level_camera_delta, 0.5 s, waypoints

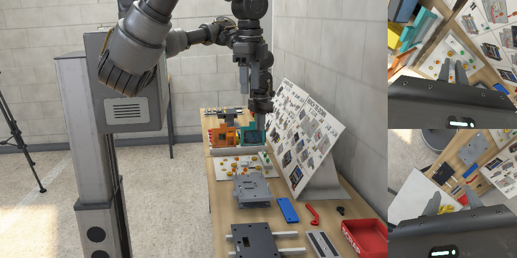R 140 203 933, 0 100 0, 53 0 85, 57. L 256 489 1423, -1 100 0, 50 1 -86, 14. Base. Camera 637, -2 32 95, 100 6 0

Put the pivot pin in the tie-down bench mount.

R510560470500585500461 L514586514500500500500 B499500500
